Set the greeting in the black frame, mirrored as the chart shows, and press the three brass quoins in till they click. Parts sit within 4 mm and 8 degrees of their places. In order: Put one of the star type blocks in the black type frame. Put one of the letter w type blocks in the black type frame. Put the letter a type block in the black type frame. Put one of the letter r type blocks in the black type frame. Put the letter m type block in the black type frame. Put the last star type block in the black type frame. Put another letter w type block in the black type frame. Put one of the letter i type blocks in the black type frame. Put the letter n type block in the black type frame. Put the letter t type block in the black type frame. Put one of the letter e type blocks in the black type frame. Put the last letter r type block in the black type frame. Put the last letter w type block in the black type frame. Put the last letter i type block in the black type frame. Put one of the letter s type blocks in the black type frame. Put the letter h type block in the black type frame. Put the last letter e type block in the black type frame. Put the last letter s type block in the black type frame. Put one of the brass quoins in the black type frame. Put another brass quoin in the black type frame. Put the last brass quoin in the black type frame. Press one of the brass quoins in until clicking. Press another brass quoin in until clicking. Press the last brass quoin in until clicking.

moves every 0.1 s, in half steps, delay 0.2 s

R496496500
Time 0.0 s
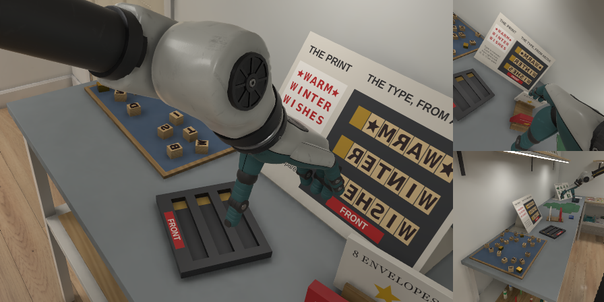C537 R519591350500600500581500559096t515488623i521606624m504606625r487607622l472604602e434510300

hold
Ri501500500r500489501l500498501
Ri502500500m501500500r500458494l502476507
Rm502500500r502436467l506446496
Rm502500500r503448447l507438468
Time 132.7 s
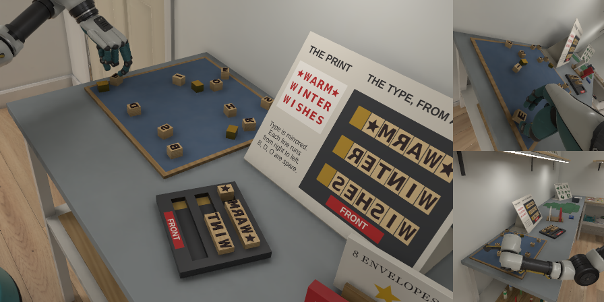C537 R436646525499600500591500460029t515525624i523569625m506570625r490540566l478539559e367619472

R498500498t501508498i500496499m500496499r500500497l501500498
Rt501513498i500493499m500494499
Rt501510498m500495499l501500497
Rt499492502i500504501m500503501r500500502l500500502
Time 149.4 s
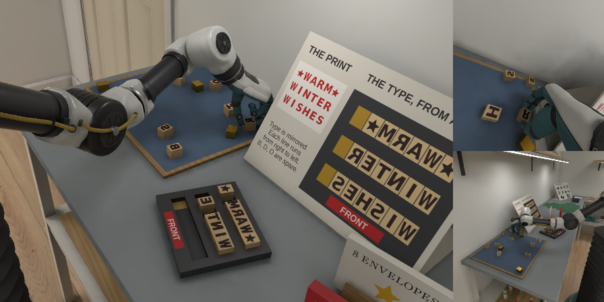C537 R522649480500600500597500522025t515526625i524565626m506566625r490540566l479539559e449608410

Rt501514496i499494498m500497498r500500497l500500498
Rt502517495i499492498m500494498l501500497
R496486498r500500497
R496470498i499491497m499493497r500500497l501501497
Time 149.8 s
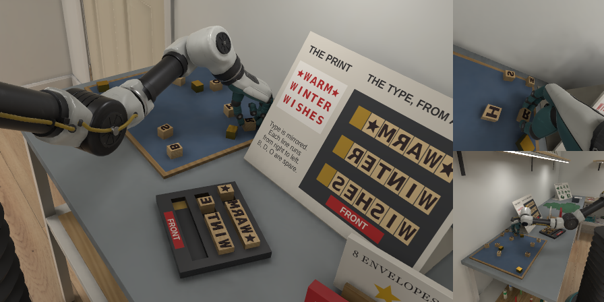C537 R522649480500600500597500522023t515528624i524565626m507566625r490540564l479539558e449608410

R496456498500502500500i498490497r500500497
R494452499500504500500r500500497l500500498
R486458495500514500500m500494498r500500497l500500498
R473468490500528500500
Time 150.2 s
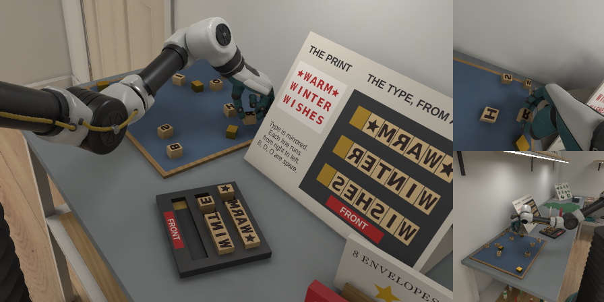C537 R522642480500600500598500521022t515528624i524565626m506566625r490540560l479540555e449607411

R458478484500546500500
R448488478500560500500i499491498r500501498l500501498
R440494477500568500500
R438496475498570500500
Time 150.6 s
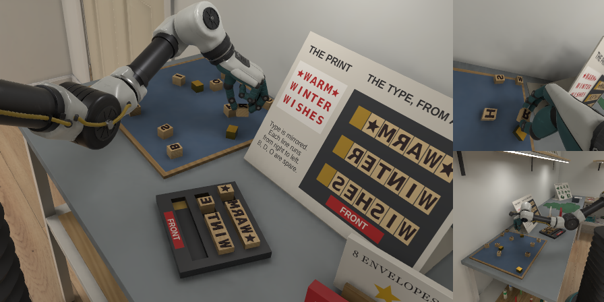C537 R515638477500600501600500491022t515528624i524565626m506566625r491540558l479540553e444607414

R438496475498572500500r499501499l500501499
R440498475498570500500
R446498479500562500500
R458496484500546500500r500502499
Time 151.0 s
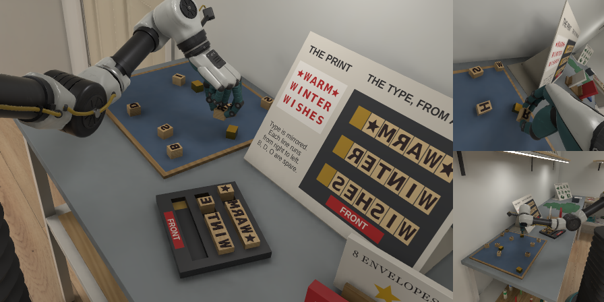C537 R502638472500600500583500444022t515528624i524565626m506566625r490541557l478541551e439604419

R475496490498528502500
R490496495
hold
R498498496500500500500
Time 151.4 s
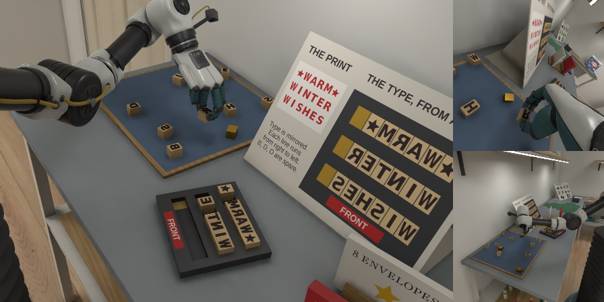C537 R497638470500600500568500427022t515528624i524565626m506566625r490543556l478542551e438601421

hold
hold
R498520500500498500500
R498542500
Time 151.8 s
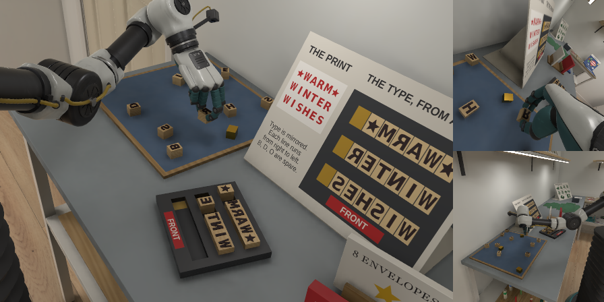C537 R497638470500600500568500426022t515528624i524565626m506566625r490543556l478542551e438601421

R498550498
R498536498
R498522498
R498510500
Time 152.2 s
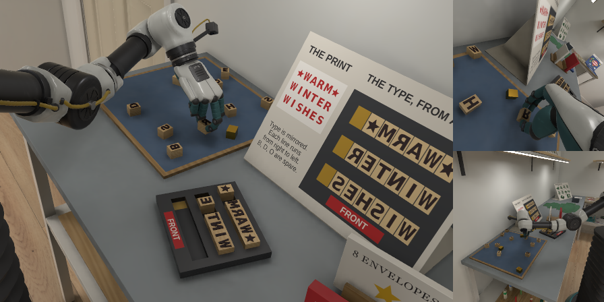C537 R497647470500600500568500427022t515528624i524565626m506566625r490543556l478542551e438603420

R496502498
hold
hold
R498496500
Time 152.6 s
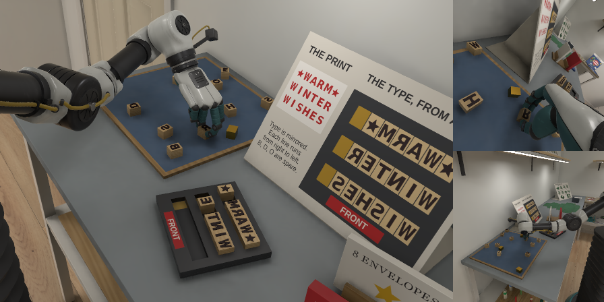C537 R497649470500600500568500427022t515528624i524565626m506566625r490543556l478542551e437603419

hold
hold
R498496498t501507499i499495499m500497499
Rt500499500i500499500m500499500
Rt500498500i500502500m500502500
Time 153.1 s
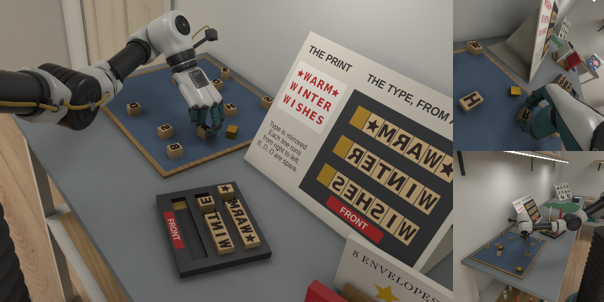C537 R497649470500600500568500427023t515528624i524565626m506566625r490543556l478542551e437603420

Rt500496500i500505500m500505500
Rt500495500i500509500m500507500r500499502l500499501
Ri500507499m500505500r500497503l500498505
Rt500498500i500503499m500502500r500498506l500499504
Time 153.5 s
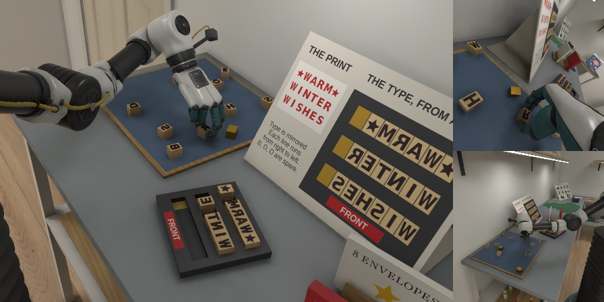C537 R497649470500600500568500427029t515524624i524568626m506569625r490543556l478542551e437603420

Rr500499504l501498504
R498486498l501499504
R498470498r500501504l501499504
R498454500500488498500
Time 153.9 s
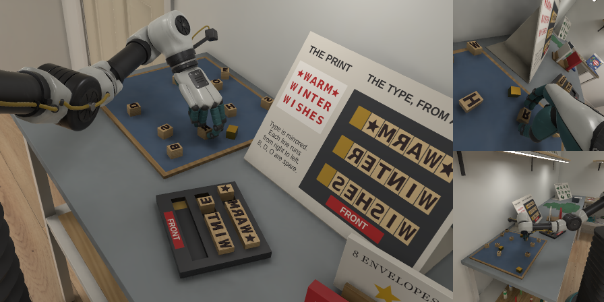C537 R497649470500600500568500427037t515521624i524573625m506572625r490540561l478539556e437603420

R498444500502470498500r500500502
R496452498500448500500r500500502
R498470498500430500500r500499501
R498488500500418498500
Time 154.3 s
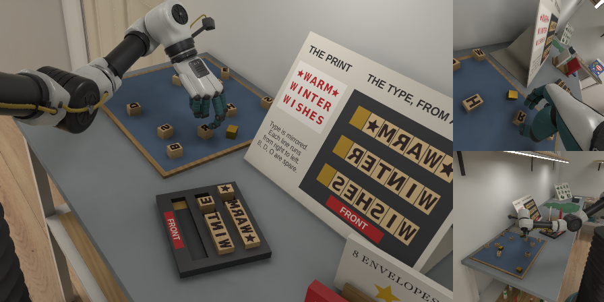C537 R497640470500600501578500437036t515521624i524573625m506572625r490541564l479539559e435607417

R498496500500414498500
R498498500500416498500r500500501
R500498500498416498500
R500496500498416500500
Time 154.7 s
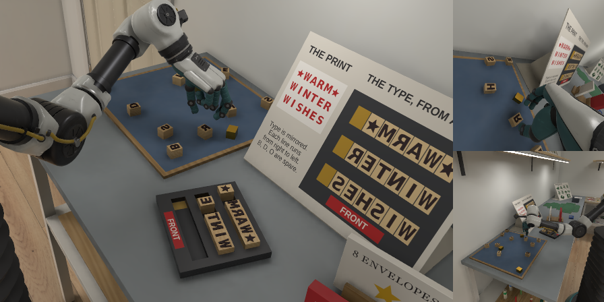C537 R497638470500600501600500491036t515521624i524573625m506572625r490540566l479539559e431619407

R502496500500416500500
R500496500500416500500
R500498500500414498500
R498496502500416500500
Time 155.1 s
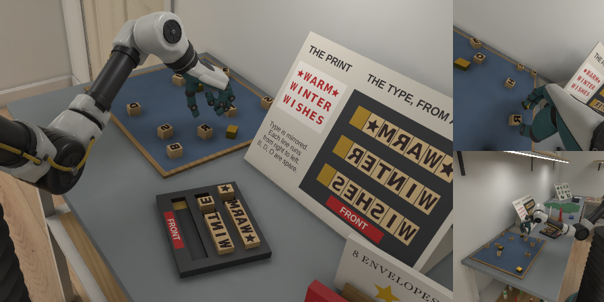C537 R498638470500600500587500549036t515521624i524573625m506572625r490540566l479539559e435624398

R500496502500414500500
R500496500500416500500
R500496500500416500500
R500496500500416500500
